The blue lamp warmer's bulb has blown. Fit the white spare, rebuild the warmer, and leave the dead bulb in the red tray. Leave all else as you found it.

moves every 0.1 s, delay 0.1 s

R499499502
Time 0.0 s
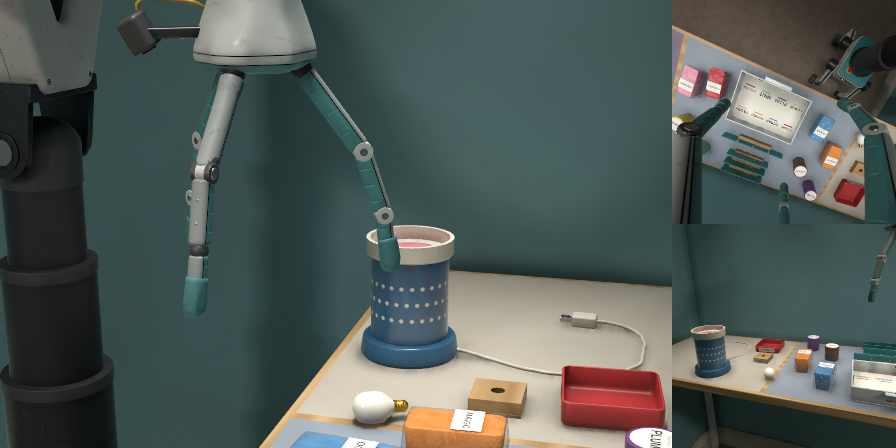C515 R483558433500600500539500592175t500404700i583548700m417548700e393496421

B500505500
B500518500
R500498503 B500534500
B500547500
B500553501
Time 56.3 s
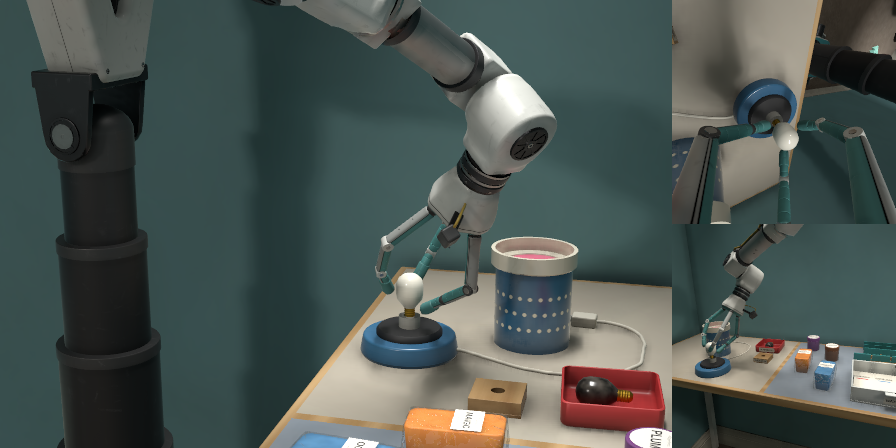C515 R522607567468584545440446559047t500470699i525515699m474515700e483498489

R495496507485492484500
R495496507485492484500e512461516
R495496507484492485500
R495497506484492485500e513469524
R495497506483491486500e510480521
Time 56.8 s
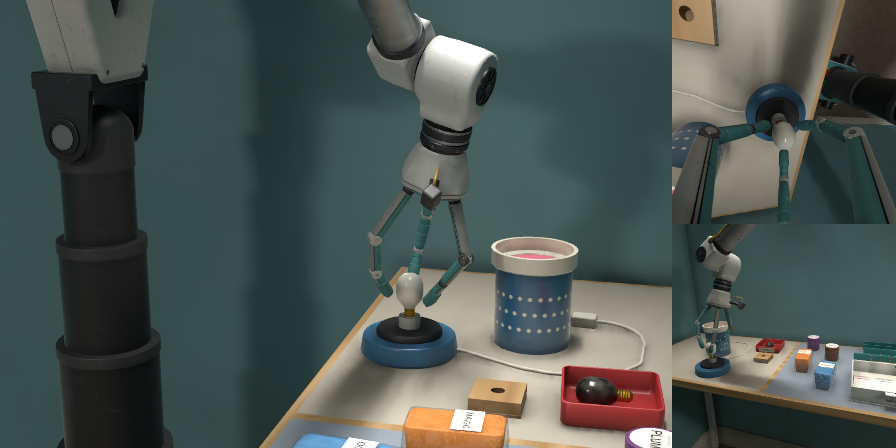C515 R522606568485597521424475560047t500470699i525515699m474515700e488482494

R495498506483491486500e508493517
R496498506486492488500e506503512
R498498504492493492500e502509504
R500499503497495497500e500509497
R499500501
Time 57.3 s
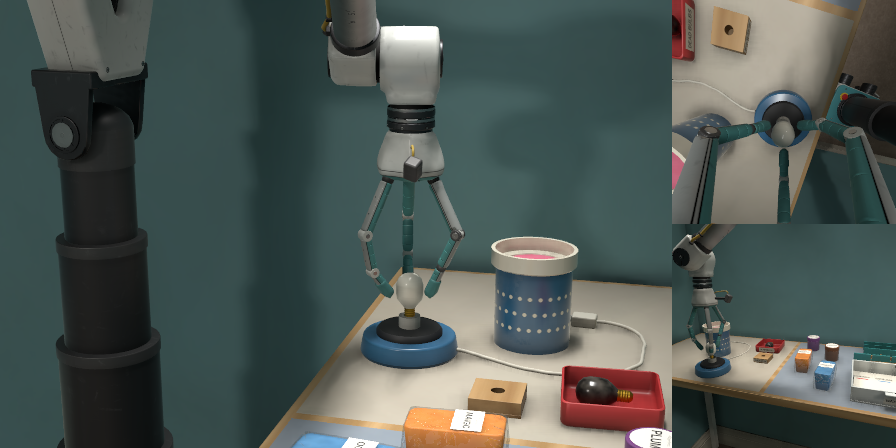C515 R521606569500600500415500552047t500470699i525515699m474515700e491479501

hold
hold
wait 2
Rt500505500i496498500m505497500
hold
Rt500505500i496498500m505497500
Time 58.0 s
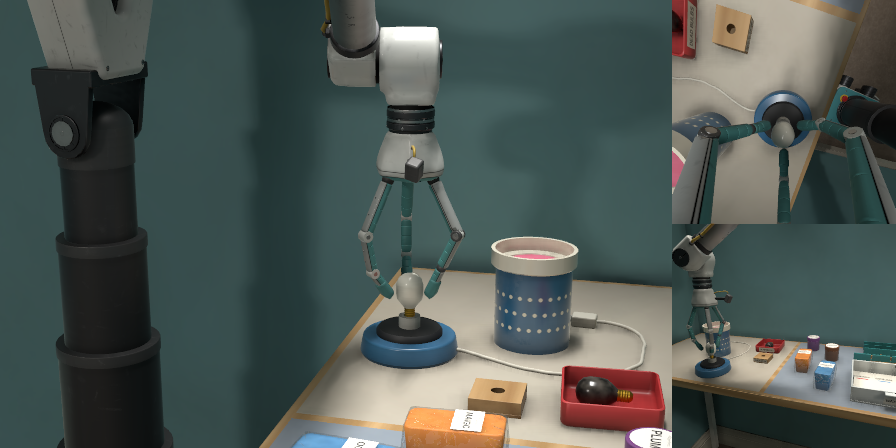C515 R521606568500600501414499552042t500473699i524514699m476514700e491480500

Rt500505500i496498500m505497500
Ri496498500m505497500
R500499501499504500500t500499500i496498500m505497500
R499500502499523500500i496498500m501500500
R499500502500544500500t500504499i497498499m504498498
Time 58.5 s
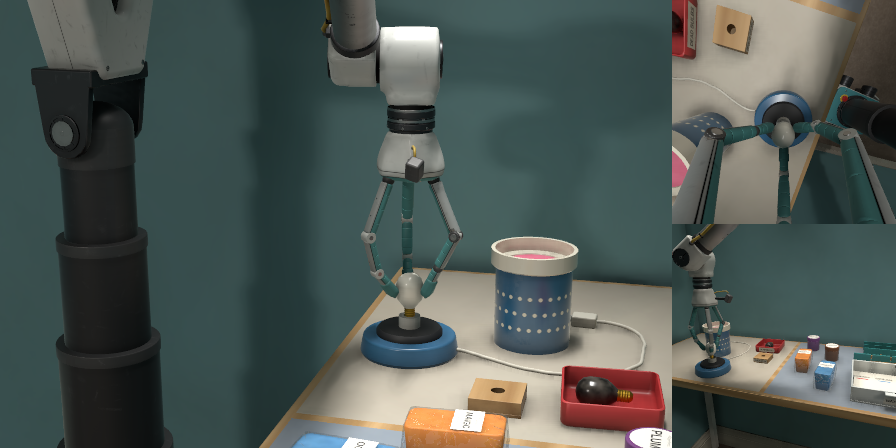C515 R522606568500600500415499552032t500476700i519511699m482510700e491480500

R499501501500560500500t500511498i490495497m511493496e496514491
R500500500500566500500t500513497i489494496m512491496
R499500501500568500500i489493496m511490496
R499499501500568500500t500512497i488492496m513488495
R499499501500568500500t500510497i490493496m511489495e495514492
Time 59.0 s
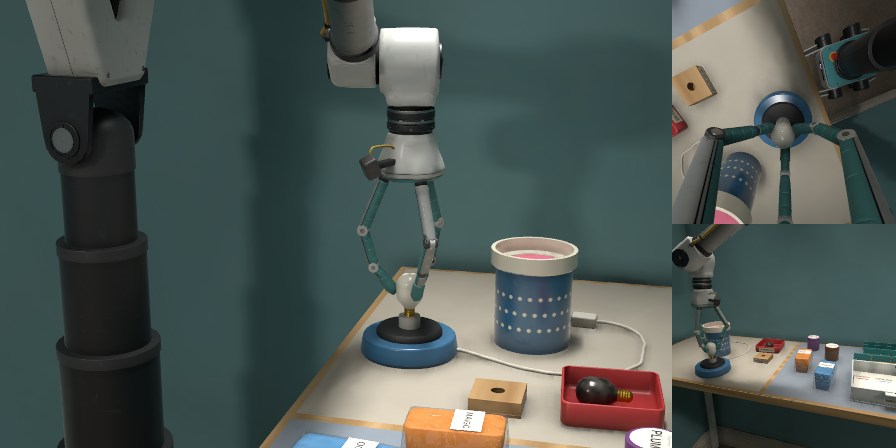C515 R522606568500600500487500599029t500477699i517510699m484511699e489487496

R499499501500568500500t500511497m513489495
R498499501500568500500t500512496i488491495m515488494
R498499501500568500500t500514496i486490495m516487494e494518493
R498499501500568500500i486490494m517486493
R498499501500568501500m516486493e495515495
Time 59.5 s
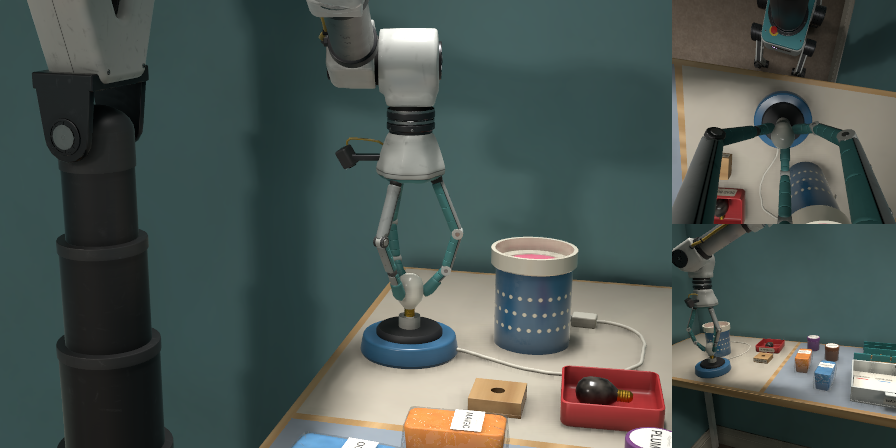C515 R522606568501600500570499572028t500478699i516511699m484512699e487492494

R498499502500568501500
R497499502500568500500
R497499502500568500500e493518494
R497499502500568500500
R498499502500567500500i485489494m515484493
